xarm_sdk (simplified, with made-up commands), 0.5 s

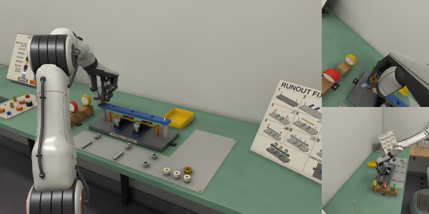R 660 359 108, 1 -3 -100, 100 8 1, 22, tips 21 45 177, 34 89 178, 8 88 178, -14 61 80, -31 59 72. Base. Camera -307 -487 651, 79 45 -42, 49 -87 0
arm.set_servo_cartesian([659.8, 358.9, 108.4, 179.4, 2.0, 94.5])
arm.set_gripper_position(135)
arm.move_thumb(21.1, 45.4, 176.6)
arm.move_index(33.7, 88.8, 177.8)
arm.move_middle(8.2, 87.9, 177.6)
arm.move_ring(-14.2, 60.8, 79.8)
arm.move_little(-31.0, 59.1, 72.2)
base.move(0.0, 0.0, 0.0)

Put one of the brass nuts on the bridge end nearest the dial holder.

arm.set_servo_cartesian([659.6, 359.9, 108.2, 179.1, 2.7, 75.1])
arm.set_gripper_position(43)
arm.move_thumb(21.8, 58.6, 173.2)
arm.move_index(32.9, 81.3, 175.2)
arm.move_middle(8.1, 80.5, 174.7)
arm.move_ring(-14.6, 60.5, 79.9)
arm.move_little(-30.3, 58.6, 72.7)
base.move(-0.1, -0.1, 0.0)
